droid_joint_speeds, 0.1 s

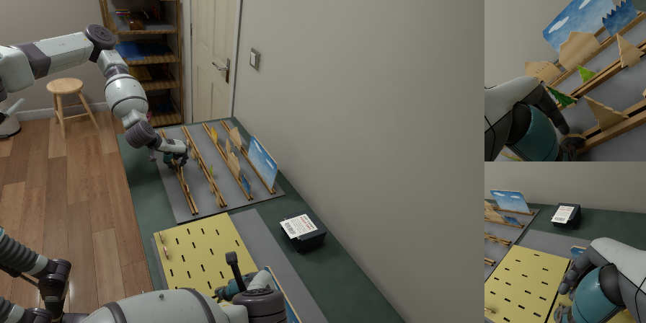R joints 133 49 -131 80 -33 55 172, 747 -278 229, -53 39 -76, 82 45 -34, 19, tips 21 38 153, 30 78 154, 6 78 154. L joints 112 69 -124 128 23 -80 103, 573 391 51, 3 21 -98, -88 -45 -12, 8, tips 21 -38 153, 24 -78 155, 8 -54 92. Torso joints 482. Base. Camera 685 -618 881, 13 77 -62, 99 -10 9

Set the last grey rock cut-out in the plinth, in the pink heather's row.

[0.00, 0.00, 0.00, 0.00, 0.00, 0.00, 0.00, 0.84, 0.000, 0.000, 0.000, 0.000, 0.000, 0.000, 0.000, 0.000, 0.000, 0.00, 0.00, 0.00, 0.00, 0.00, 0.00, 0.00, 0.97, -0.001, -0.021, 0.000, 0.002, 0.026, 0.000, 0.000, 0.000, 0.000, 0.000, 0.000, 0.000, 0.00]
